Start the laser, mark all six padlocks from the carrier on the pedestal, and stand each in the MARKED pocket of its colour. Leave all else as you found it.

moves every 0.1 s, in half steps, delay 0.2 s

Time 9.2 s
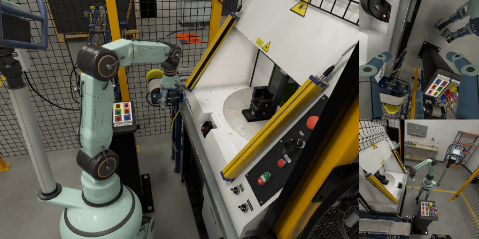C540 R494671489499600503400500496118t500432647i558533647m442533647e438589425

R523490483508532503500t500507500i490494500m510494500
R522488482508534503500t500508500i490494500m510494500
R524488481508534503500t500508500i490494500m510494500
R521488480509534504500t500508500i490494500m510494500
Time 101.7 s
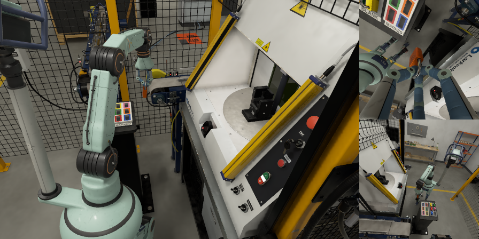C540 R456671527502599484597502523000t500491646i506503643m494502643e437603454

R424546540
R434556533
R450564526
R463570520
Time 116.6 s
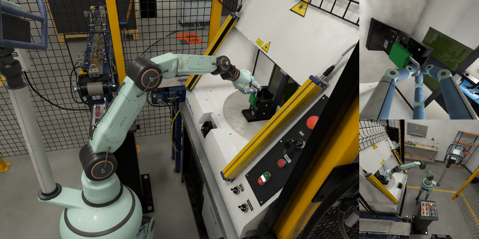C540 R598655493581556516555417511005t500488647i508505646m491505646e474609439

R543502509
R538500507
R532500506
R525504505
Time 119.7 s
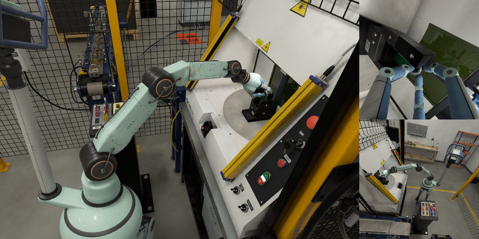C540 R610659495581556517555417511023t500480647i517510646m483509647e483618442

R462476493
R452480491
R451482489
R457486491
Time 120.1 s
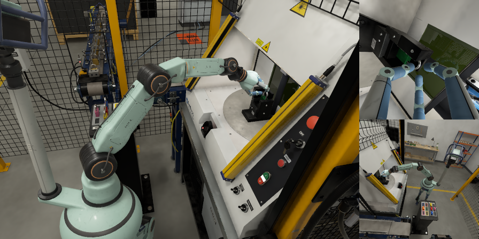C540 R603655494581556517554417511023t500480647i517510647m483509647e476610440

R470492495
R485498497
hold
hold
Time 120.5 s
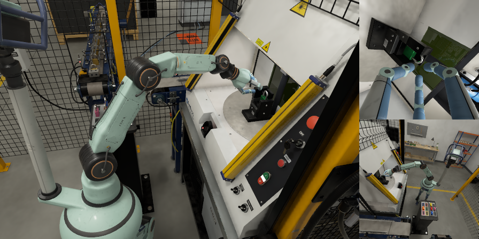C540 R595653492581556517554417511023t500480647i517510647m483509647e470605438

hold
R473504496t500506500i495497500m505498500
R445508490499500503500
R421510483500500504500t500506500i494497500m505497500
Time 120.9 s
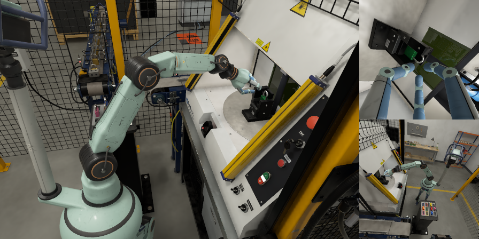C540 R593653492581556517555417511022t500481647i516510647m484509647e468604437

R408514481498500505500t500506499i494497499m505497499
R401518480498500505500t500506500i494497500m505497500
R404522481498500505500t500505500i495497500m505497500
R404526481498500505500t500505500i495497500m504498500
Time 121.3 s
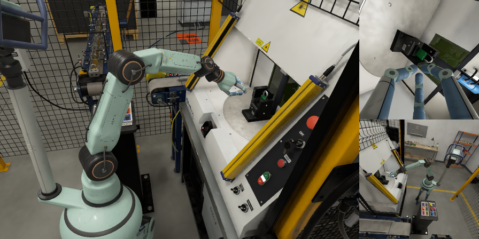C540 R573656487580558517557418512006t500490647i509506647m490506647e454595432

R406530480498500505500t500505500i495497500m505497500
R408538481498502505500t500505497i493496496m506496496
R410546480499502507500t500505498m506496497
R415554480t500506497i493495495m507496496
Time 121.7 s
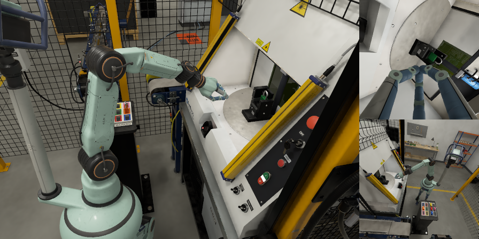C540 R552663483578560516559420512000t500493648i506504648m493504648e441590425

R419560479498500505500i493496497
R424566481
R432572482498500505500
R447578485
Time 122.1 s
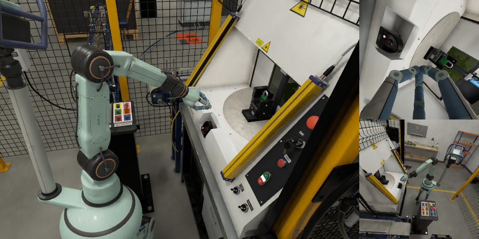C540 R535675479577562516561422512000t500493647i506504648m493504647e434588420

R469578489
R498576496499502503500t500505498
R525566505
R540554506
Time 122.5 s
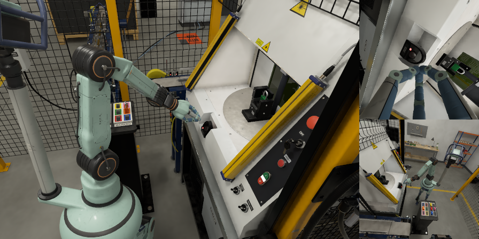C540 R527692477576564515562423513000t500493647i506504648m493504647e438589425

R542546507t500505497i494496496
R534532505
R525524505
R518518504
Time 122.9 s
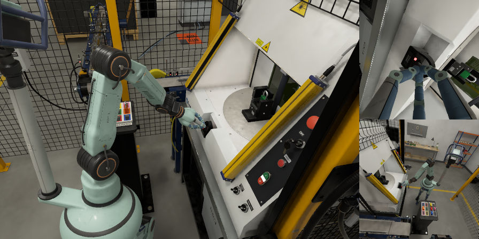C540 R536702478575564515563423513000t500493647i506504648m493504647e447594434

R513514502t500504498m506497497
R510508502t500516491i479488485m520488486
R505506502t500527481i467480469m533481470
R495494498t500533474i461477457m538477459
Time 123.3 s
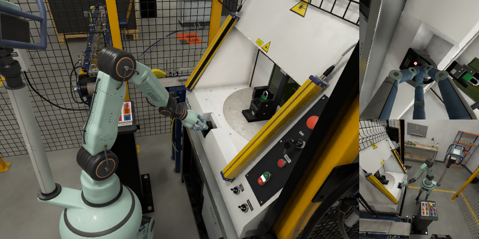C540 R538704479575564515563423512000t500494647i506504647m494504647e450596436

R479478495
R467460493i461477458
R460446494501500497500
R458436493502500495500
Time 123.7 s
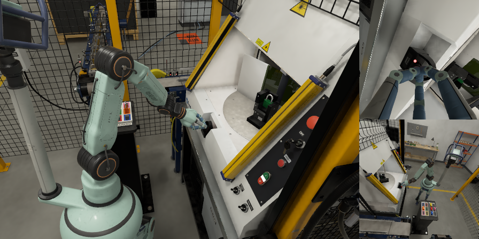C540 R534700478575564515563423512000t500496646i505504647m495504646e445593432

R463430495501500493500
R476424497501500493500
R492418502500500491500
R515422508502500490500t500527480i467480467m533481468
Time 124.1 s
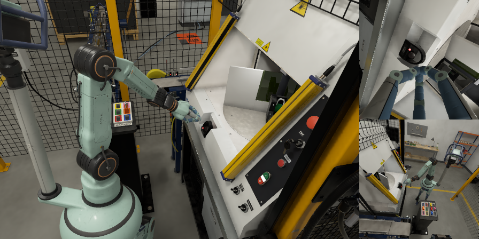C540 R526684477578560516559420512000t500496646i504504647m495504646e433588420

R532426513503500489500t500521485i472483475m527485476
R541434513502500490500t500515490i479488484m520489485
R538442512502500490500t500508494i487493491m512493491
R530456509503500492500t500502498i495498497m504498497
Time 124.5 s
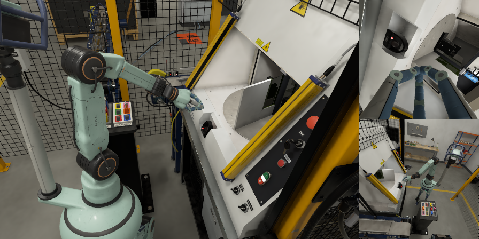C540 R532668479582554517553416511000t500495646i505504647m494504647e429587416

R519472506502500495500t500501499i496498498m503499498
R509486504
Ri496498497m504498498
R500500500
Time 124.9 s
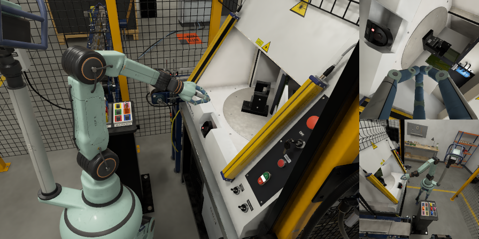C540 R537661480585551517550414510000t500493646i506505647m493505647e430587416

hold
hold
hold
hold
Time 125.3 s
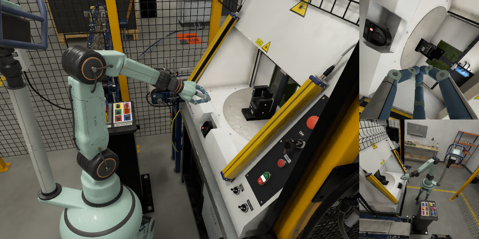C540 R537661480585550517549414510000t500493646i506505647m493504647e430587416

hold
hold
hold
hold
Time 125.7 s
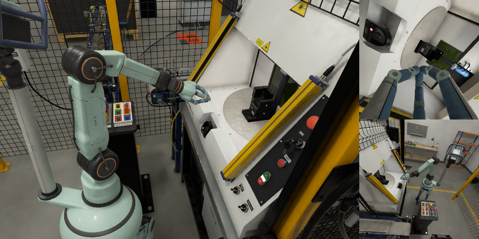C540 R537661480585550517549414510000t500493646i506505647m493504647e430587416

hold
Ri495497498
hold
Rt500503499
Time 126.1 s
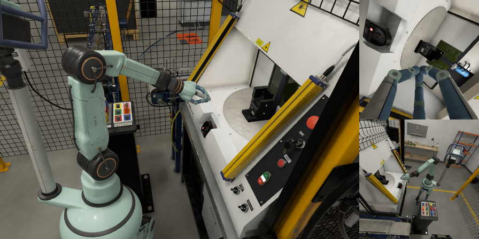C540 R537661480585550517549414510000t500493646i506505647m493504647e430587416

hold
hold
Rt500503498
hold
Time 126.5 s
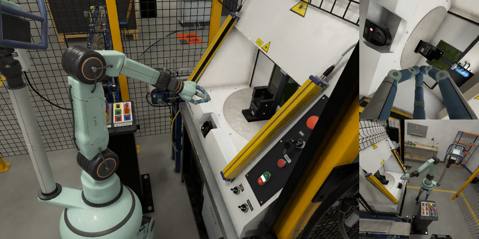C540 R537661480585550517549414510000t500493646i506505647m493504647e430587416

hold
Rm505498498
hold
hold
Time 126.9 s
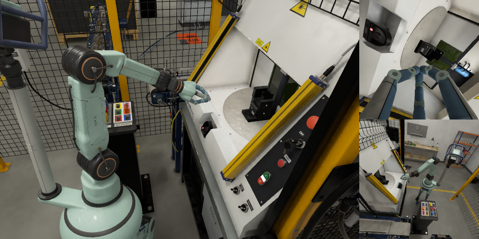C540 R537661480585550517549414510000t500493646i506505647m493504647e430587416

hold
hold
Rt500504498
hold
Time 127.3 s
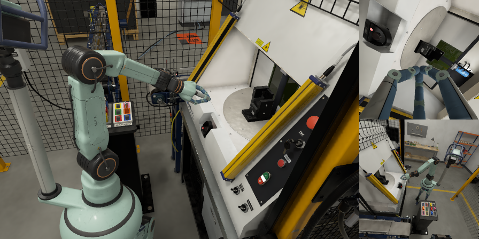C540 R537661480585550517549414510000t500493646i506505647m493504647e430587416

hold
hold
hold
hold
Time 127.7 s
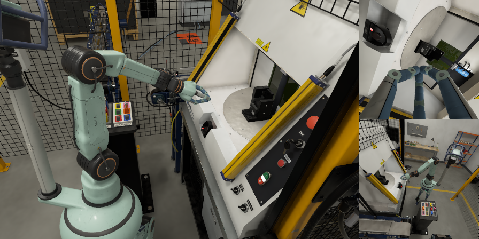C540 R537661480585550517549414510000t500493646i506505647m493504647e430587416

hold
hold
hold
hold
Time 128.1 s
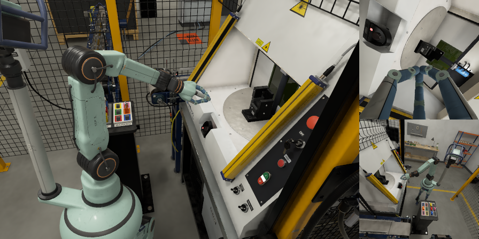C540 R537661480585550517549414510000t500493646i506505647m493504647e430587416

hold
hold
hold
hold
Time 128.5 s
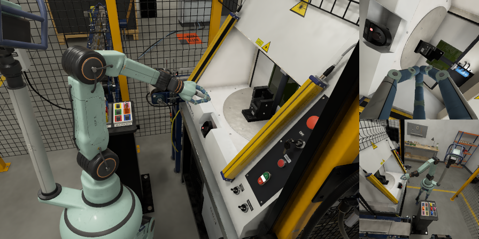C540 R537661480585550517549414510000t500493646i506505647m493504647e430587416

hold
hold
hold
hold
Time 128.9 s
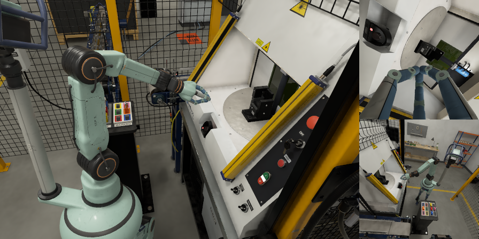C540 R537661480585550517549414510000t500493646i506505647m493504647e430587416

hold
hold
Ri494498497
Rt500504499
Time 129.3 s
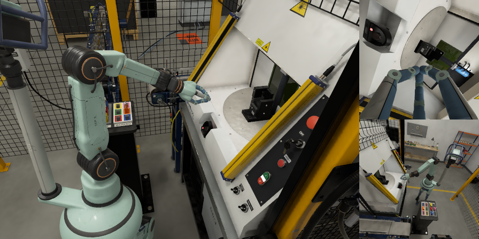C540 R537661480585550517549414510000t500493646i506505647m493504647e430587416

hold
hold
Rt500504498i495497497
hold
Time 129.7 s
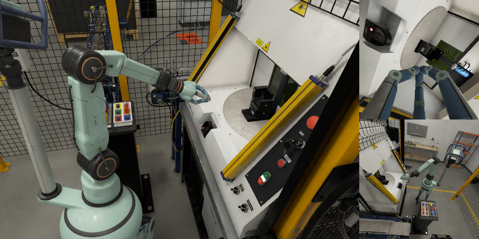C540 R537661480585550517549414510000t500494647i506505647m493505647e430587416

hold
hold
hold
hold
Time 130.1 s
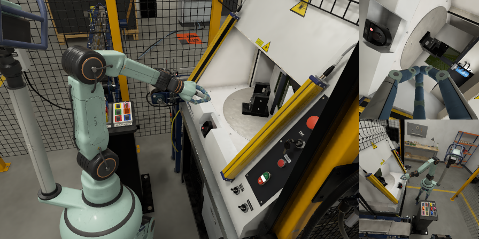C540 R537661480585550517549414510000t500494646i506505647m493505647e430587416

hold
hold
hold
hold
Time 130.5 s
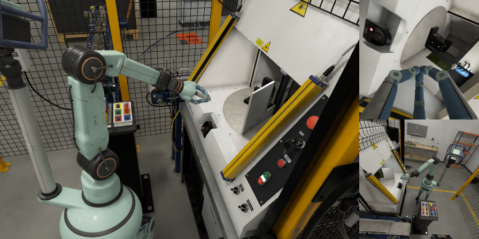C540 R537661480585550517549414510000t500494646i506505647m493505647e430587416

hold
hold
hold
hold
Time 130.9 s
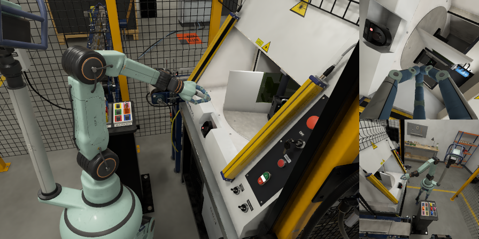C540 R537661480585550517549414510000t500494646i506505647m493505647e430587416

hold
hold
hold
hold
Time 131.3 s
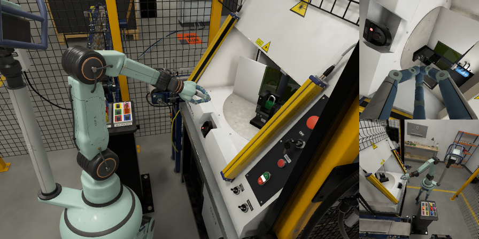C540 R537661480585550517549414510000t500494646i506505647m493505647e430587416

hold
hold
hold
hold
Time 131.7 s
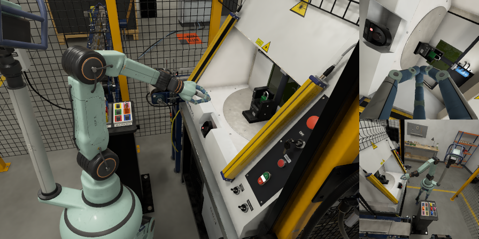C540 R537661480585550517549414510000t500494646i506505647m493505647e430587416

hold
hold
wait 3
R520498503t500502499i497498498m503498498
R540496508t500494500i504502499m496502499
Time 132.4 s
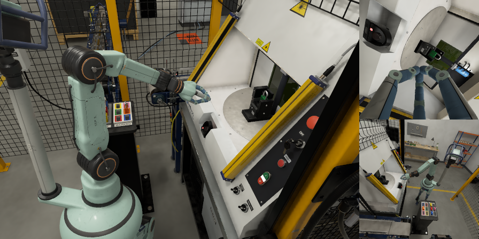C540 R537661480585550517549414510000t500494646i506505647m493505647e430587416

R561496513t500486500i512507500m488507500
R579494517t500484500i514508500m487508500
R592492519t500489500i511506500
R596492519i505503500m495503500
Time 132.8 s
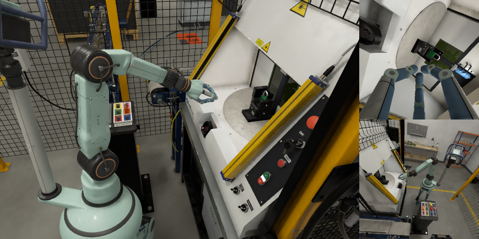C540 R549660483584551517550414510020t500482646i515510647m485510647e437589423

R599492520t500499500i502500500m498500500
R597490521i500499500
R599490520501500497500m500499500
R601490519
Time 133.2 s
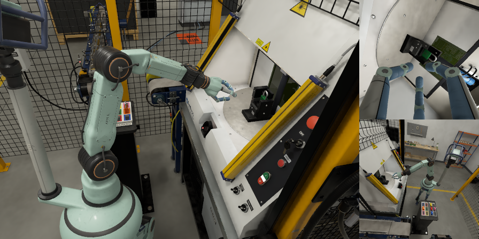C540 R571658487584551517550414510030t500477646i520512647m480512647e451594431

R602490521
R600490522t500501500i499499500m501499500
R593492519
R584498517501498497500
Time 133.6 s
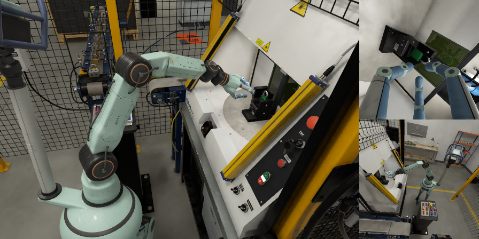C540 R592657492584551517550414510030t500477646i519512647m480511647e467604438

R568504514
R556506511
R541506510
R532506506
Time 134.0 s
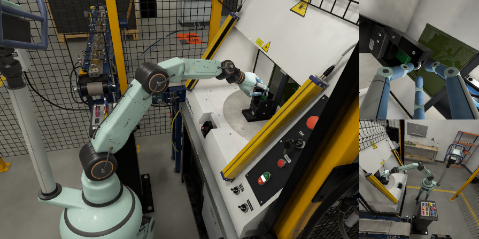C540 R608657495585551517549414510028t500478646i519511647m481511647e480615441

R525504505
R520504503
R513502502
hold
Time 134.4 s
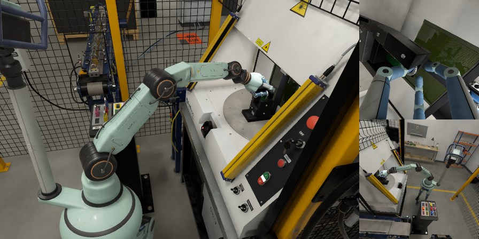C540 R614658496585550518549413510028t500478646i519511647m481511647e485621443

hold
hold
R500500500i495497500m505497500
R500496500t500501499i498499499m502499499
R500494500t500505498i493496497m507496497
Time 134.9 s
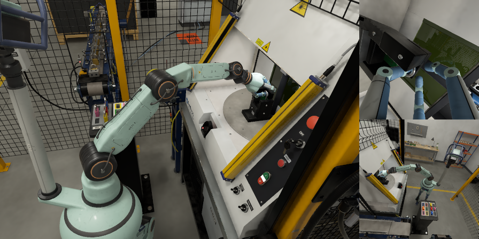C540 R614658496585550518549413510027t500478646i518511647m482510647e486621443

R500492500t500506498i495497497
R498488501t500507498i494497497m506497497
R498486501t500507498i496497498m504498498
R500486500t500507498i496497498m504498498
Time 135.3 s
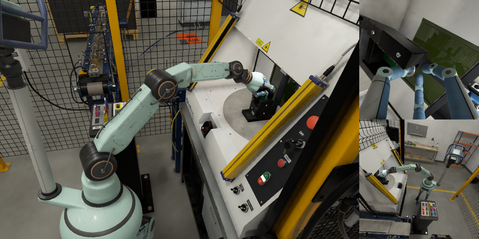C540 R614657496585550518549413510015t500481645i512507644m488507644e485621443

R499486498t500507497i496497498m504498498
R495486498t500506498m503498499
R493490499t500505498i497499499m503498499
Rt500504499i497498499m503498499
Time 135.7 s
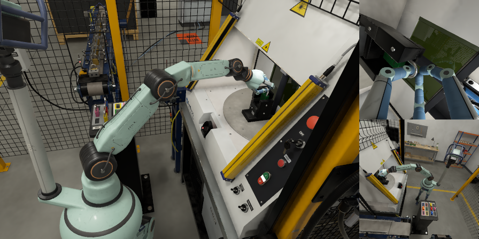C540 R614654496585550518549413510005t500486644i507504642m492504642e485620442

Rt500505498i496498498m505498498
Rt500506498i494497498m506497498
Rt500506498i493497497m507497497
Rt500506497i492497496m508496496
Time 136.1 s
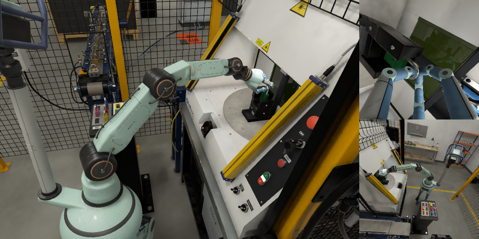C540 R613653496585550518549413510000t500489643i506502642m494503642e484619442

Rt500504499i491496495m509496495
Rt500507500
hold
Rt500508498
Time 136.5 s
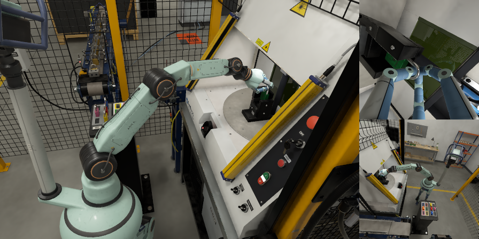C540 R613653496585550518549413510000t500490644i506501642m494502642e484619442

Rt500511496
Rt500510495
hold
hold
hold
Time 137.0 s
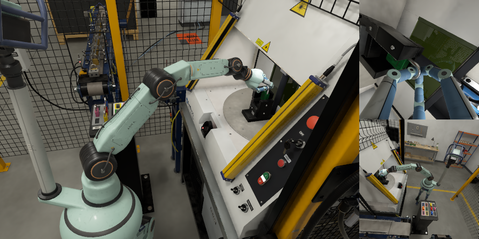C540 R613653496585550518549413510000t500493646i506503643m494503643e484619442

Rt500508496
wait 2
R495498498
R485498497
R469498494
R455498492
R437498488
